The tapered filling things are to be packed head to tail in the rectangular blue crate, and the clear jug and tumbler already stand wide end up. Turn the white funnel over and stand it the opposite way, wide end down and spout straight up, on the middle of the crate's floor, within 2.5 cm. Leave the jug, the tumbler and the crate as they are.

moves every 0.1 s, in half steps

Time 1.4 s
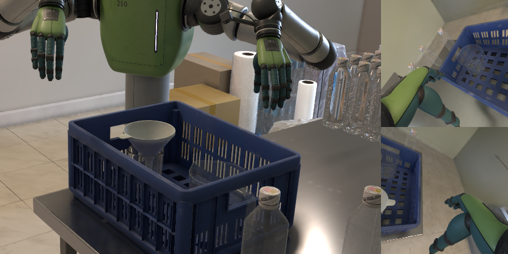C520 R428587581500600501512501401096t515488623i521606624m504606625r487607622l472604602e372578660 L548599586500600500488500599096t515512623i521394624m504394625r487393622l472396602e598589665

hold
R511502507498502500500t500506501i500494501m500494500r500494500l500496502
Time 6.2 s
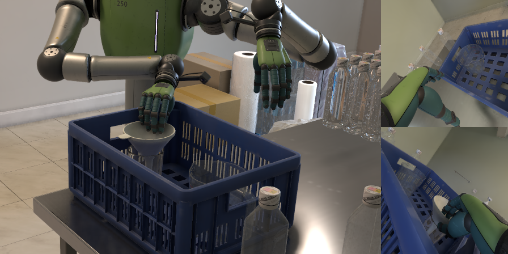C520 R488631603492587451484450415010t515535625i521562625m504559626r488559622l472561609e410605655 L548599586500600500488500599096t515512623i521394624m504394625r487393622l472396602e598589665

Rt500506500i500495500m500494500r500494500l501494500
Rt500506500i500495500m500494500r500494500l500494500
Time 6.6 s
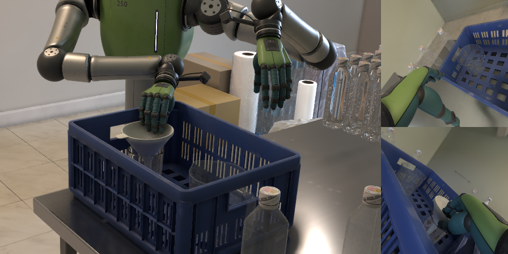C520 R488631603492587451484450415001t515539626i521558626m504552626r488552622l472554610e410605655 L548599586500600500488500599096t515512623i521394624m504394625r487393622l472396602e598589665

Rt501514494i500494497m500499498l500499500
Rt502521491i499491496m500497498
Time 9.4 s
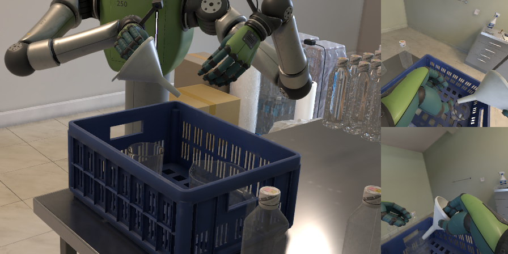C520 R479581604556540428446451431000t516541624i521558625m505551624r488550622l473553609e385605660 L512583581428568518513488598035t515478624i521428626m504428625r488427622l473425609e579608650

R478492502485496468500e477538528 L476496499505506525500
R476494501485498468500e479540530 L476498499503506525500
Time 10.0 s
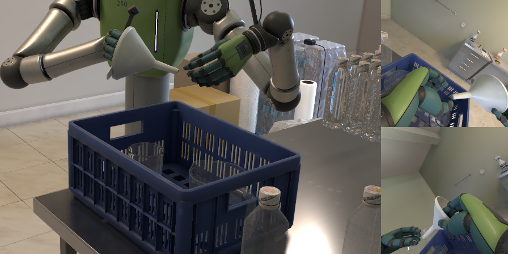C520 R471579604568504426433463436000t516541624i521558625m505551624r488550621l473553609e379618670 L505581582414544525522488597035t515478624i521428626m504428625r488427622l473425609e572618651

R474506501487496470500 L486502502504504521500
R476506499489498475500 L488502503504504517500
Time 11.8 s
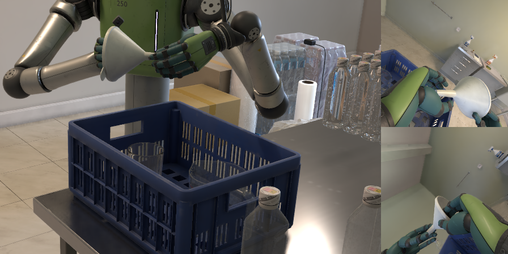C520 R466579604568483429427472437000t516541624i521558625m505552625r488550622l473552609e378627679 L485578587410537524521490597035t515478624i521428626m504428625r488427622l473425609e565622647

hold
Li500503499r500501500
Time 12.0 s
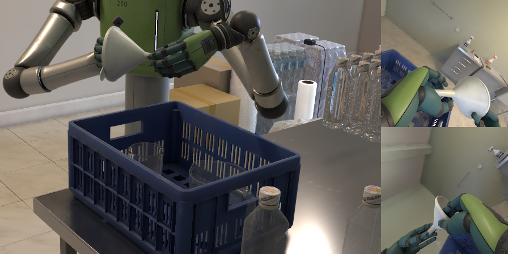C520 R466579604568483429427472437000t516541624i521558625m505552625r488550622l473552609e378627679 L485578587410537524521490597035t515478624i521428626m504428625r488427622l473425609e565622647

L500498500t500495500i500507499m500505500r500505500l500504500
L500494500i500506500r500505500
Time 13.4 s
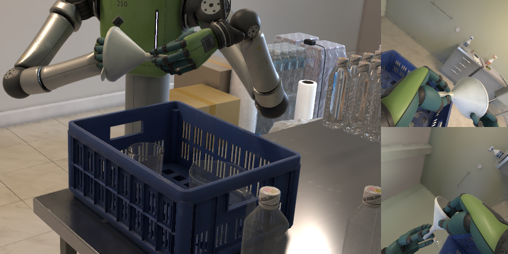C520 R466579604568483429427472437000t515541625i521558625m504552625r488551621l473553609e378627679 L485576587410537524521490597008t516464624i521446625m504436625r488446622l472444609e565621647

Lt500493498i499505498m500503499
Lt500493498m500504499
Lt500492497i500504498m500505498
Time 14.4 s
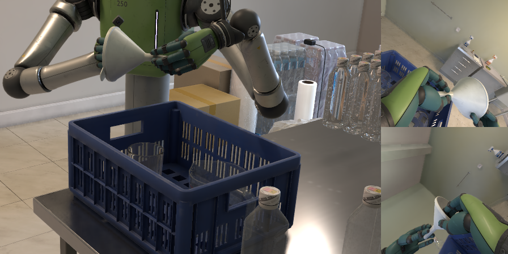C520 R466579604568483429427472437000t515541625i521558625m504552625r488551621l473553609e378627679 L485577587410537524521490597010t516464624i521445624m503433626r488443622l472441609e565621647

Lt500507500i500488500m500497499r500491500l499490500
Li500487501m501500500r500492500l501492500
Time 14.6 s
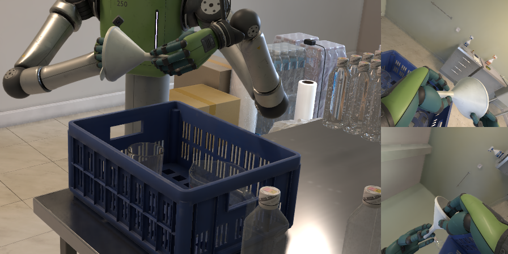C520 R466579604568483429427472437000t515541624i521558625m504552625r488551622l473553609e378627679 L485577587410537524521490597019t516469624i521439624m503430625r487438622l472436610e565621647

Li500494501m501503500
Li500500501m500504500
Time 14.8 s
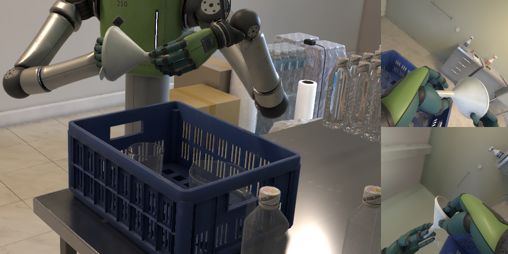C520 R466579604568483429427472437000t515541624i521558625m504552625r488551622l473553609e378627679 L485577587410537524521490597024t516471624i521432625m504431625r487434622l472432609e565621647

L500502500
L500506500
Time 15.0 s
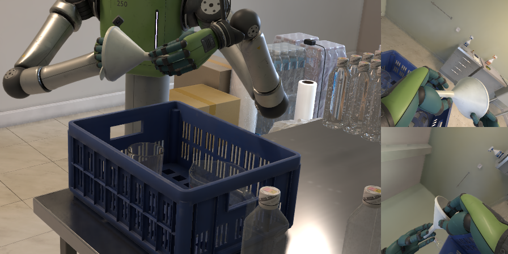C520 R466579604568483429427472437000t515541624i521558625m504552625r488551622l473553609e378627679 L485577587410537524521490597023t516471624i521434626m504434625r487433622l473431609e565622647

L500508498t499501501
L498506498
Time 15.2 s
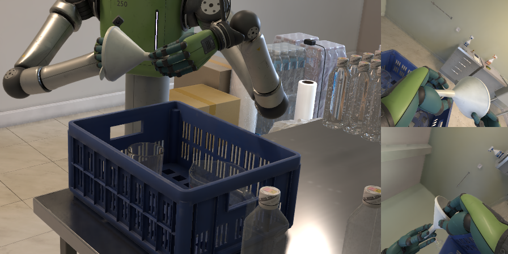C520 R466579604568483429427472437000t515541624i521558625m504552625r488551622l473553609e378627679 L485578587410537524521490597023t515472624i521434626m504434625r487433622l473431609e565622647

hold
hold
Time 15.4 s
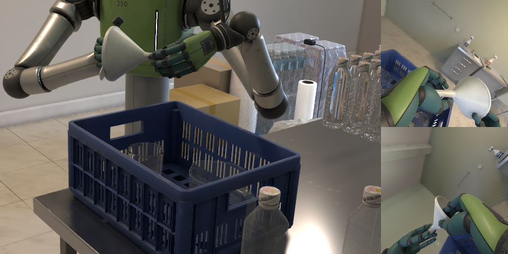C520 R466579604568483429427472437000t515541624i521558625m504552625r488551622l473553609e378627679 L484578586410537524521490597023t515472625i521434626m504434625r487433622l473431609e564622647

hold
Lt500494500i500506500m500505500r500506500l500505500
hold
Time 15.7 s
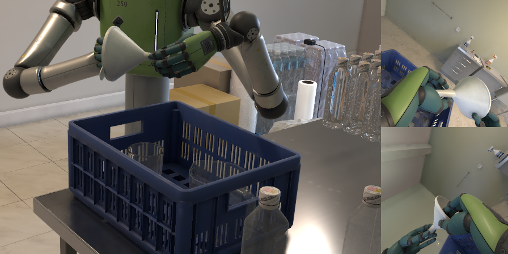C520 R466579604568483429427472437000t515541624i521558625m504552625r488551622l473553609e378627679 L484578586410537524521490597018t515470625i521437626m504437625r487436622l473434610e564622647

Lt500493499i500506499m500505500r500506500l500505500
Lt500498499i500502499m500505500r500506500l500506500
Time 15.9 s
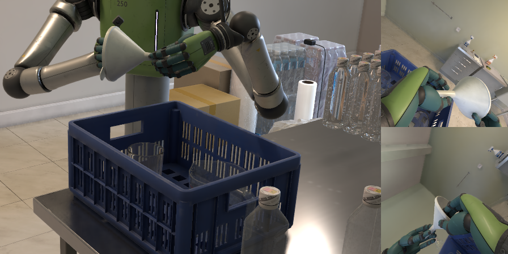C520 R466579604568483429427472437000t515541624i521558625m504552625r488551622l473553609e378627679 L484578586410537524521490597014t515468625i521439626m504439625r487440622l473437609e564622647

Lm500502500r500506500
Lt501491498i500505499l500505500
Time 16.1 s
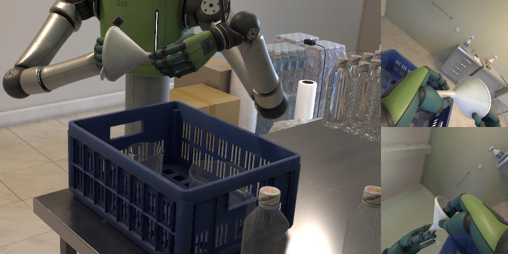C520 R466579604568483429427472437000t515541624i521558625m504552625r488551622l473553609e378627679 L484578586410537524521490597014t515469625i521439625m504440626r487444622l473441610e564622647

Lt502484495i500508498m501501498
Lm501502498
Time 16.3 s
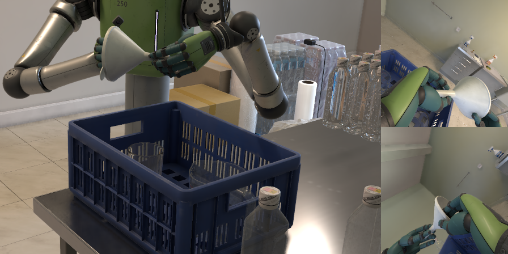C520 R466579604568483429427472437000t515541624i521558625m504552625r488551622l473553609e378627679 L484578586410537524521490597012t515466624i521439626m504439625r487445622l472443610e564622647

Lt501486496i499509497m500504498
hold
Lm500505498
hold
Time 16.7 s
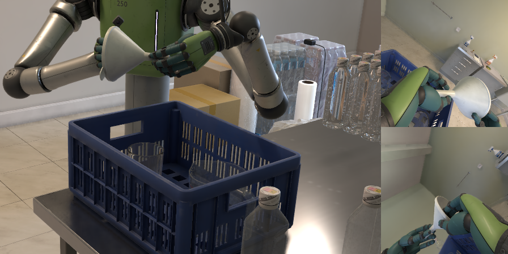C520 R466579604568483429427472437000t515541624i521558625m504552625r488551622l473553609e378627679 L484578586410537524521490597012t515466624i521439626m504439625r487445622l472443610e564622647

Lt502486495i500510497
Lt502485495
hold
Rt499509497i500494498m500499500r500499500 Lt501485495
Rt500501500i500499500m500499500r500499500l500500501
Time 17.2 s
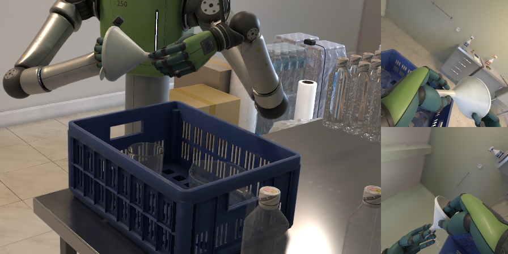C520 R466579604568483429427472437000t516540625i521558625m504552625r488551622l473553609e378627679 L484578586410537524521490597012t515466624i522439626m504439625r487445622l472443610e564622647

Rt500499500i500501500m500501500r500501500l500501500 Lt501484495i499511496m500505498
Rt500499500i500502500m500502500r500502500l500502500
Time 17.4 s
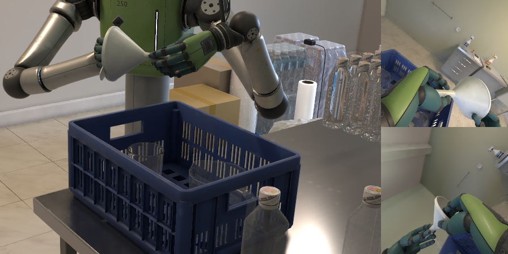C520 R466579604568483429427472437002t516539625i521559625m504552625r488551622l473553610e378627679 L484578586410537524521490597011t515466624i522439626m504439625r487445622l472443610e564622647

Rt499499500i500502500m500503500r500503500l500503499
Rt499498500i500503500m500503500r500504500l500504500 Lt502483494m501506498
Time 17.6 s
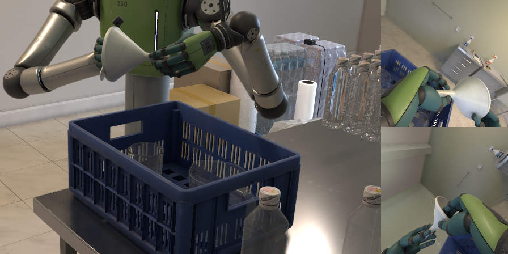C520 R466579604568483429427472437004t515538625i521561625m504554625r488553622l473555609e378627679 L484578586410537524521490597011t515466624i522439625m503439625r487445622l472443610e564622647

Rt499490499i500508500m500510500r500511500l500511500
Rt500489499i500510500m500512500r500508499l498512500 Lt502482494i498512496
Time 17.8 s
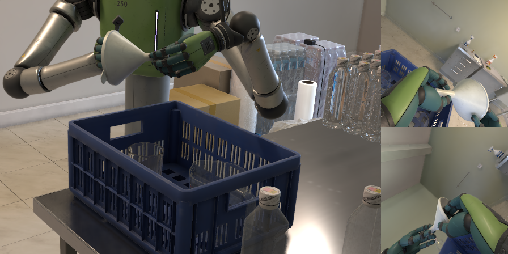C520 R466579604568483429427472437014t515533624i521565625m504559625r488559622l473562609e378627679 L484578586410537524521490597011t515465624i522439626m504439625r487445622l472443610e564622647

Rr500509500l500510500
Rt500496500i500503500r500507500
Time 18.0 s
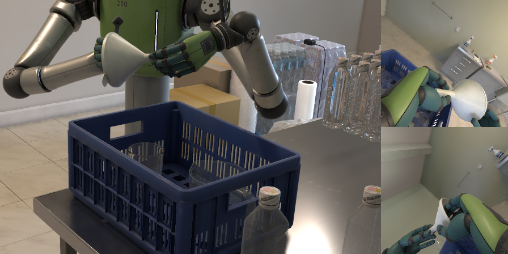C520 R466579604568483429427472437025t515528624i521571625m504566625r488564621l472568609e378627679 L484578586410537524521490597011t515465624i521439626m504439625r487445622l472443610e564622647

Ri500499500
Ri500497500l500501500
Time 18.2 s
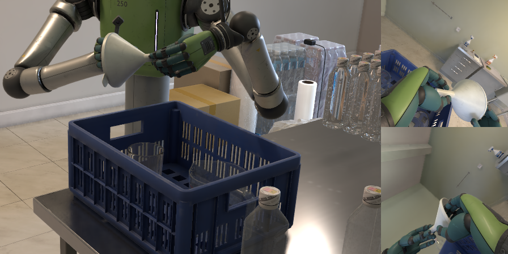C520 R466579604568483429427472437026t515527624i521570625m504566625r488567621l473569609e378627679 L484578586410537524521490597011t515465624i521439626m504439625r487445622l472443610e564622647

R491502511i500496500e500516516
R475506527e492532539
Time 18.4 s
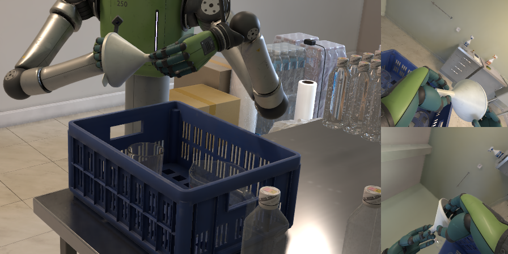C520 R464580606568483429427472437025t515527624i521567625m504566625r487568621l473569609e378628680 L485578586410537524521490597011t515465624i521439626m504439625r487445622l472443610e564622647

R459508544
R450506553
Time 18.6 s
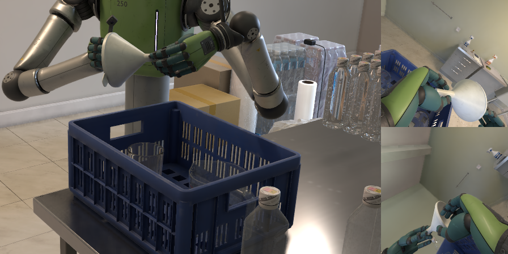C520 R459580611568483429427472437024t515527624i521566625m504566625r487568621l473569609e375632685 L484578586410537524521490597011t515465624i521439626m504439625r487445622l472443610e564622647

R445502558e446504554
R445500558e444496552 L502500498498502496500
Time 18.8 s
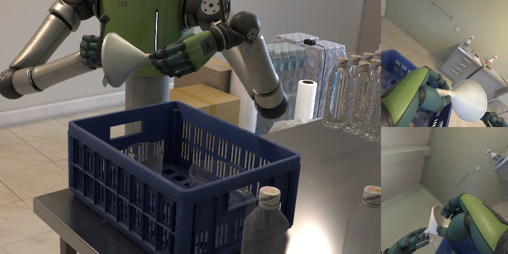C520 R453580617568483429427472437024t515527624i521566625m504566625r487568621l473569609e369632691 L485578586410537524522490597011t515465624i521439626m504439625r487445622l472443610e564622647

R450496555e446492550 L502498496495502491500
R459492544e457490541 L504496496493504487500
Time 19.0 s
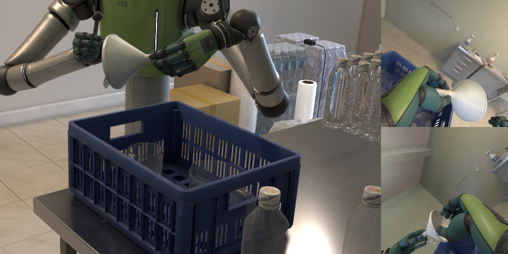C520 R448580623568483429427472437024t515527624i521566625m504566625r487568621l473569609e363631697 L485578586412541524522491597011t515465624i521439626m504439625r487445622l472443610e565621647

R472494531e471492529 L507494495490504483500
R487498513e487496513 L507494493488506479500
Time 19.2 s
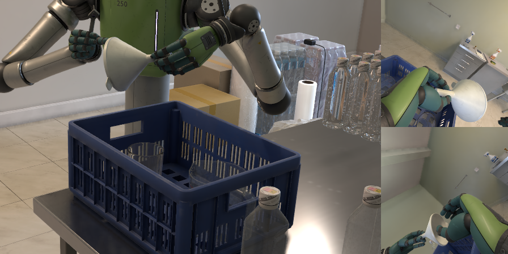C520 R445579626568483429427472437024t515527624i521566625m504566625r487568621l473569609e360630700 L486577585416548523523494597011t515465624i521439626m504439625r487445622l472443610e566618645

L507496493487508474500
R500500498 L509494491485508470500
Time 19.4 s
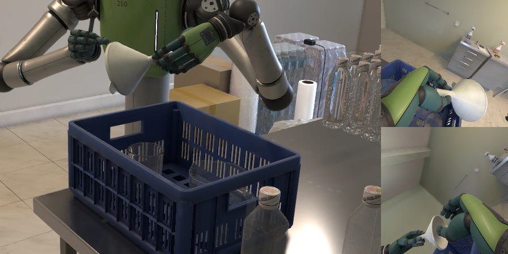C520 R445579626568483429427472437024t515527624i521566625m504566625r487568621l473569609e359630701 L487578584422558523526496596011t515465624i521439626m504439625r487445622l472443610e566614643

L511494491483508470500
L509496491483508470500
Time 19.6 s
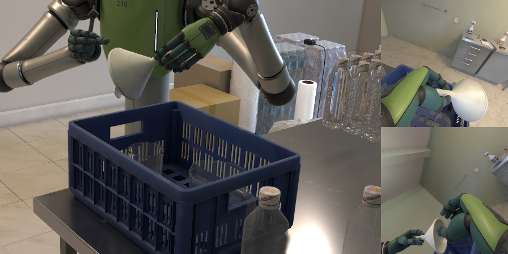C520 R445579626568483429427472437024t515527624i521566625m504566625r487568621l473569609e359630701 L488577583430568522529499596011t515465624i521439626m504439625r487445622l472443610e567610640

L509498491483508470500
L507498491483508470500
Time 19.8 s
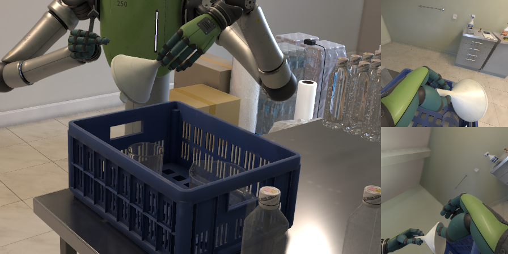C520 R445579626568483429427472437024t515527624i521566625m504566625r487568621l473569609e359630701 L490578582439577519532501595011t515465624i521439626m504439625r487445622l472443610e567606638

L507500493483508470500
L507500493483508470500
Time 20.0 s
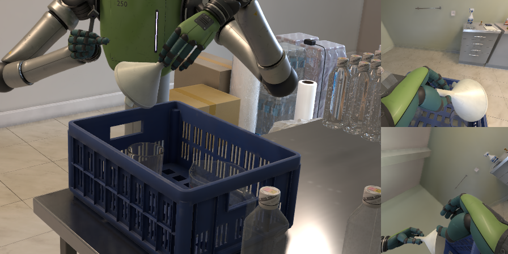C520 R445579626568483429427472437024t515527624i521566625m504566625r487568621l473569609e359630701 L491578581449584516535503594011t515465624i521439626m504439625r487445622l472443610e567602636

L509502493483508470500
L509504491483508468500
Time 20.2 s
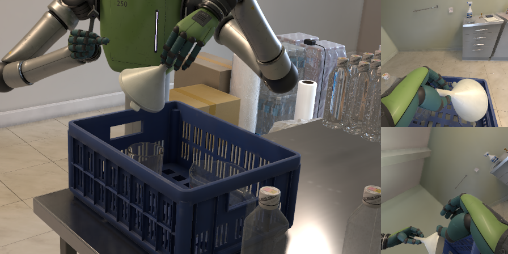C520 R445579626568483429427472437024t515527624i521566625m504566625r487568621l473569609e359630701 L492578580459590512538505592011t515465624i521439626m504439625r487445622l472443610e567599635

L507506491483508470500
L507508493483510470500
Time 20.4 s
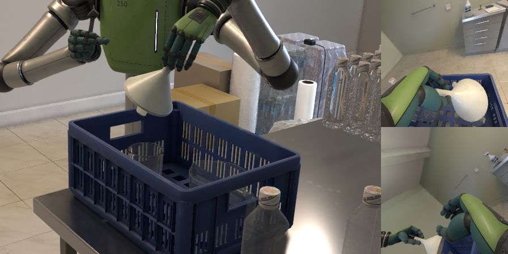C520 R445579626568483429427472437024t515527624i521566625m504566625r487568621l473569609e359630701 L493579579470595507542506591011t515465624i521439626m504439625r487445622l472443610e566596634

L507508493483510470500
L507510493483508468500
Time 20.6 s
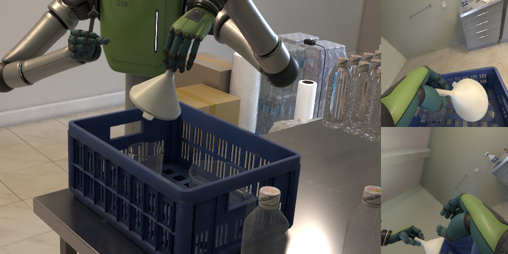C520 R445579626568483429427472437024t515527624i521566625m504566625r487568621l473569609e359630701 L495580578482598502546506589011t515465624i521439626m504439625r487445622l472443610e566594633

L507510493485508470500
L507512495483508470500
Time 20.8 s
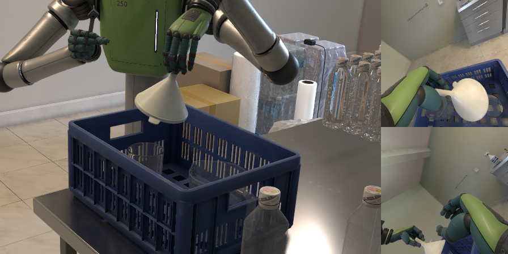C520 R445579626568483429427472437024t515527624i521566625m504566625r487568621l473569609e359630701 L496582577493600497549506587011t515465624i521439626m504439625r487445622l472443610e566592632

L507514493483508470500
L507516493483508470500
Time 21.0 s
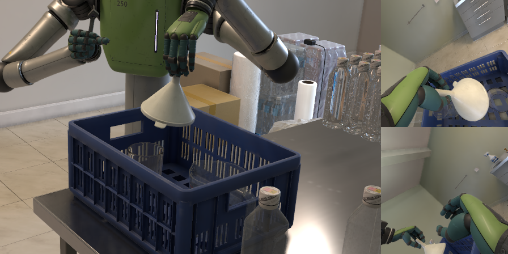C520 R445579626568483429427472437024t515527624i521566625m504566625r487568621l473569609e359630701 L497583576505599491552506585011t515465624i521439626m504439625r487445622l472443610e566591632

L507514493485508472500
L507514495487508474500
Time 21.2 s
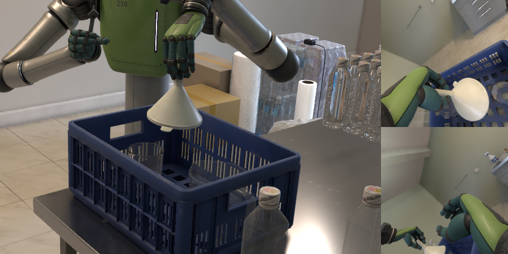C520 R445579626568483429427472437024t515527624i521566625m504566625r487568621l473569609e359630701 L498585575514598485555505583011t515465624i521439626m504439625r487445622l472443610e566590632

L506512497490506479500
L504510496492504485500
